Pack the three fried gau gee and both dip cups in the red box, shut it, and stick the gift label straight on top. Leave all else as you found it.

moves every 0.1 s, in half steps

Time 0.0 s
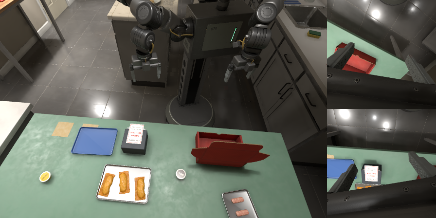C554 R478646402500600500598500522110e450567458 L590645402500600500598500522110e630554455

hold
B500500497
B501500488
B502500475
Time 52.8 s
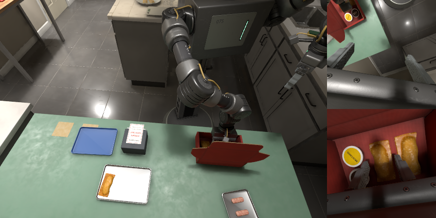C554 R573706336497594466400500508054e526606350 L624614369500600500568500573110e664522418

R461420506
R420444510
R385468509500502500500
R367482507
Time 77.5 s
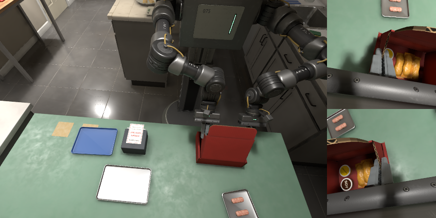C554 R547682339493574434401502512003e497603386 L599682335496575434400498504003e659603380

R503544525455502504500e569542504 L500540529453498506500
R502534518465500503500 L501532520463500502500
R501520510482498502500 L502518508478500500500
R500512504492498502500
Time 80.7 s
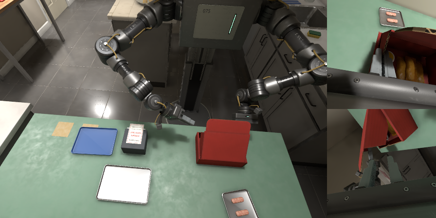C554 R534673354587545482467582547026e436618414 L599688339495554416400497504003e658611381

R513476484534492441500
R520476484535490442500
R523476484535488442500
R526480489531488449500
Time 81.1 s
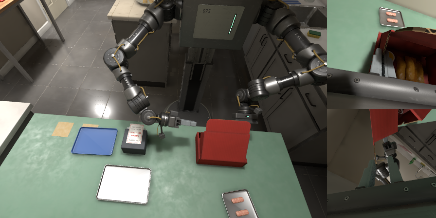C554 R537668351599510495495575566026e444632413 L599688339495554416400497504003e658612381

R526486493523490460500
R521490497515494477500
R513494499508498488500
hold
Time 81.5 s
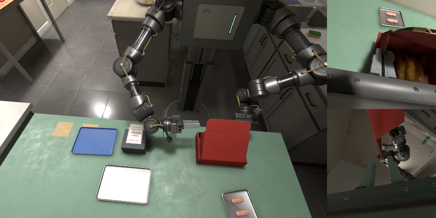C554 R541666350600492500506566575026e452641412 L599688339495554416400497504003e658612381

hold
R500500500
hold
R510500499
R522498500
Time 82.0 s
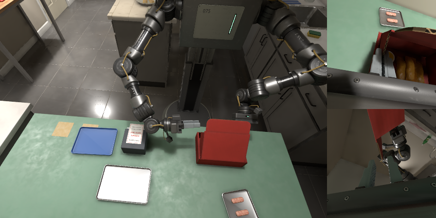C554 R541666350600491500506566575026e452641412 L599688339495554416400497504003e658612381

R532496499
R534496498503500499497
R537498498
R536498500
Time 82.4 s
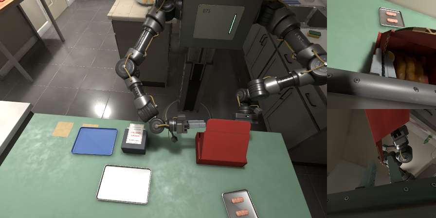C554 R548665349600491500506565575023e455642411 L599688339495554416400497504003e658612381

R529496500500500500497
R520498499 L500500500502500501516
R510498499500500500497
R504500500
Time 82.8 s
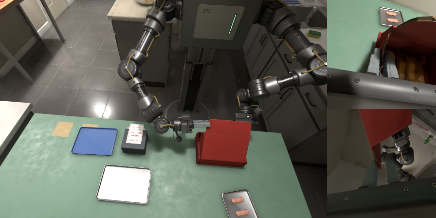C554 R552665349600491500506565575017e457643410 L599688339495555416400496504017e658611381

R502500501500500500497
hold
R500500500500500500497
R500500500 L500500500
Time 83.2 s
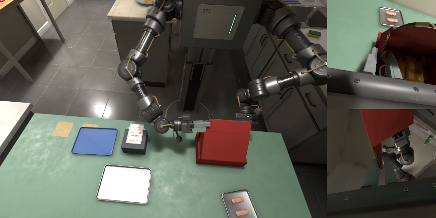C554 R552665349600491500506565575012e457643410 L599688339495555416400496504019e658611381

R500500500500500500497
hold
R499500502499500502497
hold
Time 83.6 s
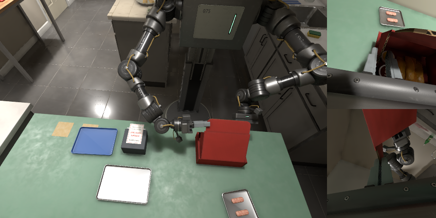C554 R552665349600491500506566575003e457643410 L599688339495555416400496504019e658611381

hold
R500502500 L500498504
L498490518510500499500e512530508
R502502501498500499500 L502480534520502499500e511538512
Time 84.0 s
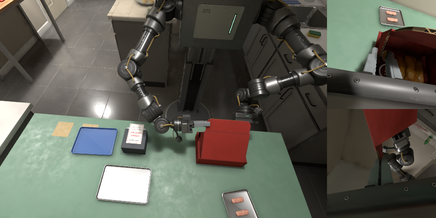C554 R552665349600491500506566575002e457642410 L598688341495557418400496504019e659613381

R501506506484500502500 L516472541530500498500e504500500
R501514513467498503500 L533468538535500497497e506442494
R501520517449498505500e497484493 L547470516535498497500e536416500
R501526520436500506500e495482492 L553472492533502497497
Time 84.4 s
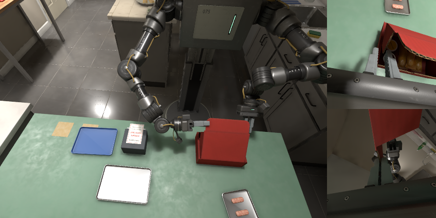C554 R552667352600492502505579561002e457642409 L603682348495573432400497504016e663607381

R502526516431500508500 L533464452532508506500
R504530517429500506500 L505454422532516516497
R502528511429500506500 L475446403534524525500
R501532510429500506500 L451448399535528530497
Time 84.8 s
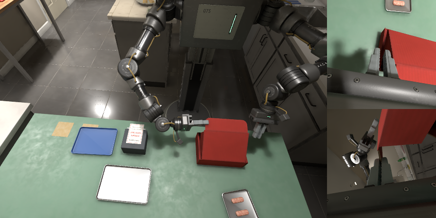C554 R553672355600498505501598517003e456639408 L606674335483585451401487511010e675599386

R498532506429500506500 L419468412536530533500
R498532503429500506500 L393490430535530534497
R497530501429500506500 L378518452533528533500
R497530501429500506500 L379538467529526533500
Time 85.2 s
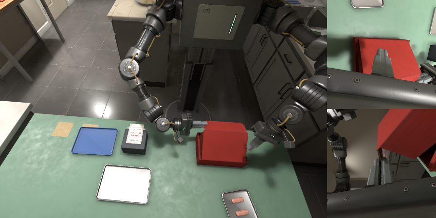C554 R553679356600504504498595470003e458637406 L588671320456587478411461524000e660600380

R498528496429500506500 L398560491521518526500
R499528494429500506500 L429570511514512516500
R500526493432500506500 L461552515
R502522494434500507500 L486524510501502503500
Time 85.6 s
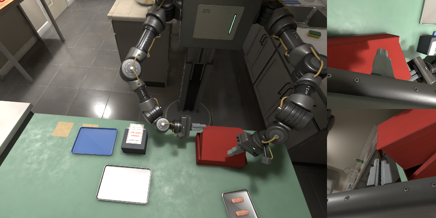C554 R553684355600509501495571430003e459636405 L572683320443582493420447527000e644609377

R502518494442500505500 L498504503
R502514494455500504500 L501502503
R501506498487500501500 L498514511
R501498506518500498500 L496528524
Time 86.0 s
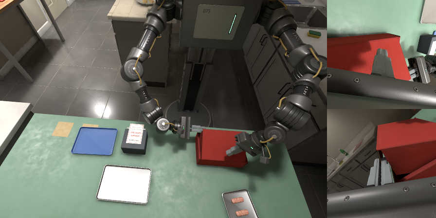C554 R553687354599511498493547412002e461636404 L572684321443582492420447527000e644611378

R502492511543500497500 L498534532
R502488516554500497500 L502526530
R502486516560500496500 L501514520
R501486513558500495500
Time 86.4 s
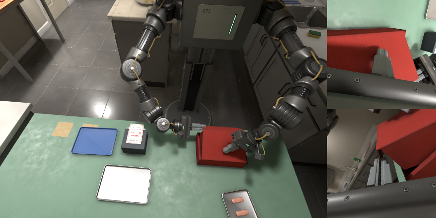C554 R553685356600508501495574433002e459637405 L572689326443582492420447527000e649615379

R501488510548500495500
R498490506535500497500
R498494503520500499500
R499498502
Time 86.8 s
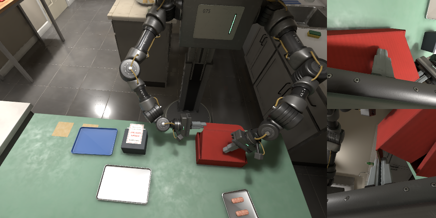C554 R553683357600505503497589456002e458638407 L572689326443582492420447527000e649615379

R501500503502500501500
hold
R500500500500500500500
hold
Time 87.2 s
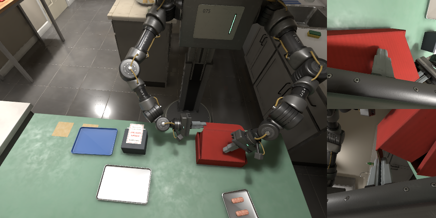C554 R553683358600505503496590456002e458638407 L572689326443582492420447527000e649615379

R500500500500500500516
hold
hold
hold
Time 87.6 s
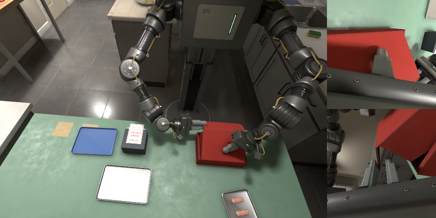C554 R553683358600505503497590457018e458638407 L572689326443582492420447527000e649615379

R490500501 L499502502
R467498500 L500504504
R447490501498502503497 L500506504
R443474506495504511500e445440507
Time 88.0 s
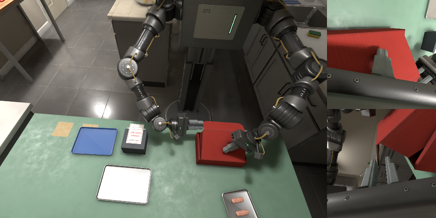C554 R548682358600506503496590456018e454637408 L572690327443582492420447527000e649615379

R462448511491510525500e432398501
R492420516483516541497 L501504503
R522410521479520555500
R542414520474524562497
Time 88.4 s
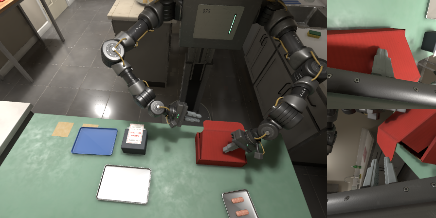C554 R545669360595530491469580449013e442612408 L572690327443582492420447527000e649615379

R560436515473526564500
R577460507472526561497e580380442
R590484501471526560500 Le500496500
R595504500471526560497
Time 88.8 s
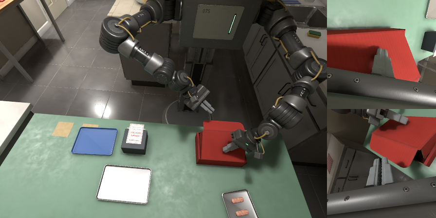C554 R558660363571562467432549446004e455587398 L572690327443582492420447527000e649615379

R591526499470528557500
R577554495470528554500
R555566488472524544500
R529562485479516532500
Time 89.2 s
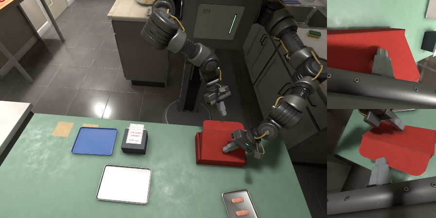C554 R574668362538572443412510453000e499576388 L572690327443582492420447528000e649615379

R508544488488510518500
R499526494
hold
hold
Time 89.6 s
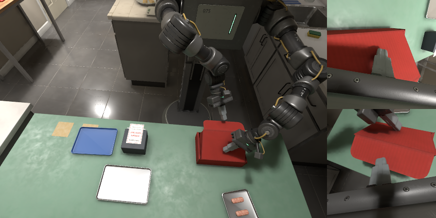C554 R574674360530572437410500457000e510580387 L572690327443582492420447527000e649615379

hold
hold
R498518496e504512498 L499506502500498500500
R497534493
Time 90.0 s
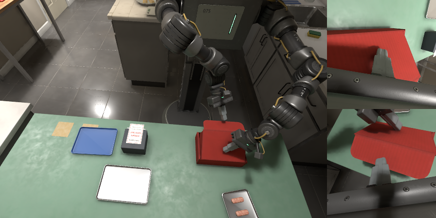C554 R575675360530572437410500457000e510580387 L572690327443582492420447527000e650615379

R497544491e487550491 L501506503
R499542490500498500500e478558490
R497540486e478552493 L500506504
R496538483
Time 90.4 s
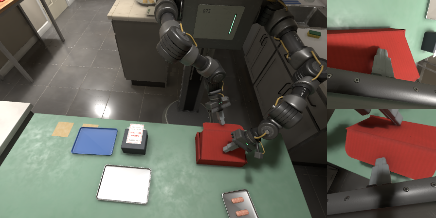C554 R574683358531572438410500456000e507590386 L572690327443582491420447527000e650615379

R496534476 L500506504
R496532473e483536501 L501506503
R496528476e479540499 L500508504
R498526482e483540501 L500508504
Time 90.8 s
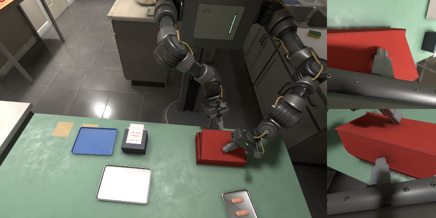C554 R574690355531572438410500456000e504597385 L572690328443582491420447527000e650615379

R498526489 L500510507
R498528499 L500512507
R500524504 L502514508
R500522504 L502514508
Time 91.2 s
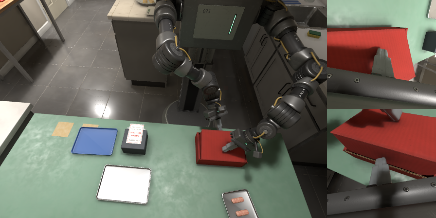C554 R574695355531572438410500456000e503603386 L572692328443582491420447527000e651617380

R499514502 L500510507
hold
hold
hold
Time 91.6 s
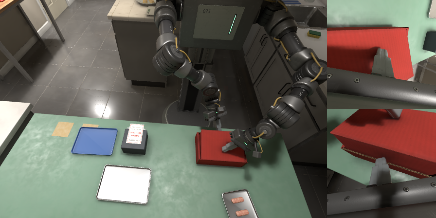C554 R574696355531572438410500456000e503604386 L572693329443582491420447527000e651617380

R497490515
R494478534
R487464546 L501508506
R480456546 L500512507
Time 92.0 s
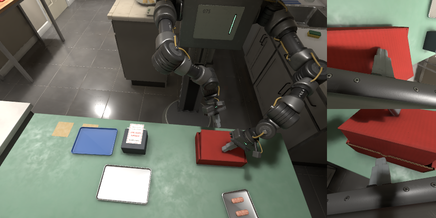C554 R572691362531572438410500456000e502602386 L572693329443582491420447527000e651617380

R478458538 L502518508
R480466530 L501524510
R487480516 L500524507
L501524506
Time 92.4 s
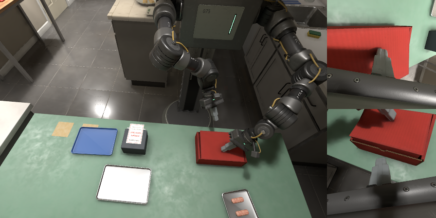C554 R569686367531572438410500456000e500597385 L572696330443582491420447527000e651619380

R500500500 L501520506
L501518503
L501514503
L501510503
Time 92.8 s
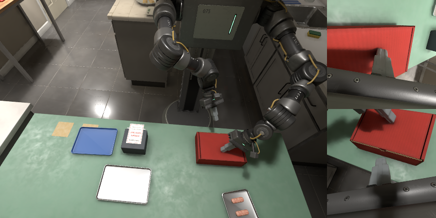C554 R569686367530572438410500456000e500597385 L572697330443581491420447527000e651620381

L501510503
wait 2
R478502500499506494536 L501486503
R451502499499514487500e446510503 L506462502
R417504499500522478500e400518511 L532442495
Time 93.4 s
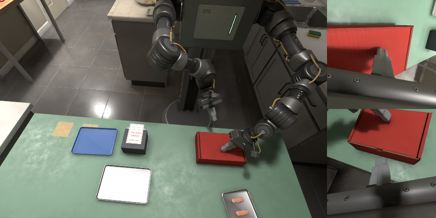C554 R565686367530571436408503460000e496598386 L573695330443582492420447527000e652618380

R396506502501528469500e346544529 L559436493
R392508504500530464500e303584558 L575446494
R399506506500530464500e298612591 L573460495
R400504504501530462500e312632624 L569472497
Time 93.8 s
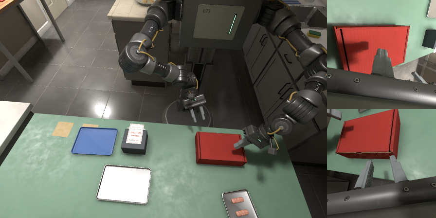C554 R545688367532564430405524479036e462612395 L586684329443582491420447527000e663611382

R395502508498532458500e340628644 L554476497
R388500511497534453500e368600648 L540482500
R380498513498536448500e393564640 L523488501
R377496513497536446500e406530630 L512496500
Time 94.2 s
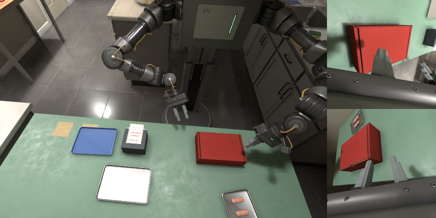C554 R523688369533555424415552500036e434631422 L594680329443582491420447527000e669608384

R376496515498534441500e419506621
R375496517497532438500e430488612
R374496518499530440500e440476604
R372496522500528438500e448468595
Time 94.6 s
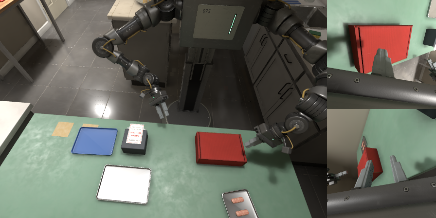C554 R498688373535541416444581517036e419629445 L595680329443582492420447527000e669608384

R368496519500526438500e458466587
R368498519500522441500e467468576
R375500517500518448500e476472563
R390502515499514457500e484480547
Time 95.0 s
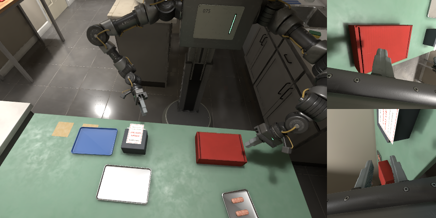C554 R472687376535527410484596523036e412622460 L595680329443582492420447527000e669608384

R418504509502510468500
R443506504500506478500
R471506500500502488500
hold
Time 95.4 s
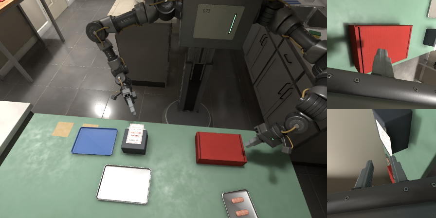C554 R459688377535522409502597524036e411621464 L595680329443582492420447527000e669608384

hold
R501500498
hold
R502504494
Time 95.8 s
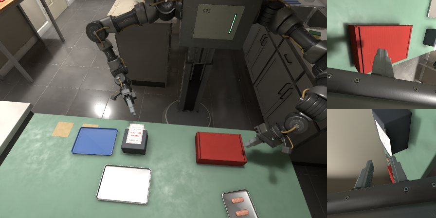C554 R459688377535522409502597524036e411621464 L595680329443582492420447527000e669608384

R505514484
R510524473
R510530466
R512528463
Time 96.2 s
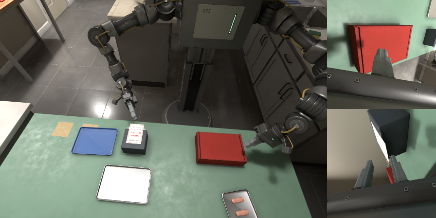C554 R460693372535522409502597524036e413625460 L595680329443582492420447527000e669608384

R511520464
R512512467
R510506473
R508504481
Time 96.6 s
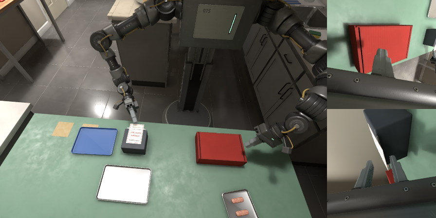C554 R463696366535522409502597524036e416629455 L595680329443582492420447527000e669608384

hold
hold
R500500500500500500464
hold
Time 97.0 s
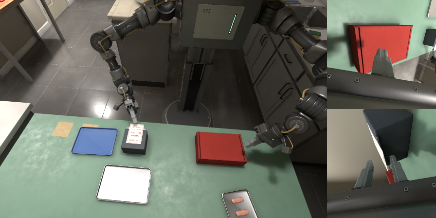C554 R463696365535522409502597524030e416629454 L595680329443582492420447527000e669608384

hold
hold
hold
hold
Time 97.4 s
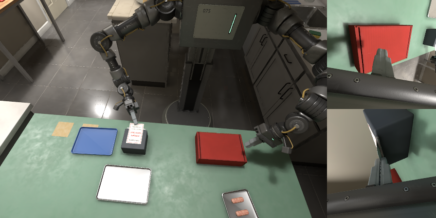C554 R463696365535522409502597524000e416629454 L595680329443582492420447527000e669608384

hold
hold
R501480510 L493496503491514499530
R501460520 L487494506481528497500
R501440527e477454528 L482492510470540495500
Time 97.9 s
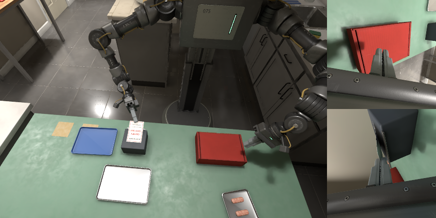C554 R463691367535522409502597524000e414627457 L593680329443582492423451541009e669607384

R501432524 L481492511464548493500
R503430521 L481492511461552494500
R507434519 L483494508459552493500
R523444512 L483496508461552494500
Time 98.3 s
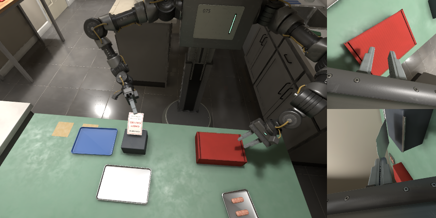C554 R464678371535522409502597524000e410618463 L589679331444582489442470576030e669604384

R546456503 L483494508462552492500
R573474490 L480492509462552492500
R591488481 L480494509462550492500
R601498477e527544432 L483494508468542494500
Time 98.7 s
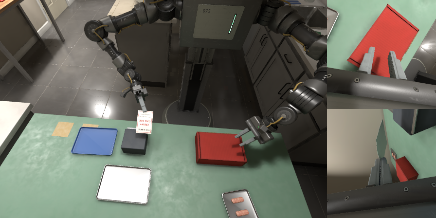C554 R479673369535522409502597524000e411619460 L585677333445582488472495596030e667601383

R602500475e535548425 L487496506477532495500
R602500475e540550423 L495498504489518498500
R603500476
R605500478 L500498500500500500500
